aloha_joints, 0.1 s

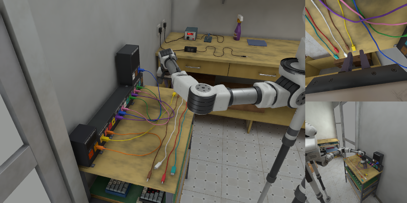R joints -33 92 88 96 -104 -72 30, 757 -219 95, -1 -39 -92, 100 -1 0, 22. Torso joints 589. Base. Camera 525 847 721, 25 -79 -56, -96 -29 -2
[-0.585, 1.614, 1.530, 1.669, -1.816, -1.261, 0.526, 0.20, 0.589, 0.000, 0.000, 0.000]

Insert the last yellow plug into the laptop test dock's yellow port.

[-0.503, 1.579, 1.565, 1.673, -1.752, -1.216, 0.465, 0.20, 0.602, 0.000, 0.000, 0.000]
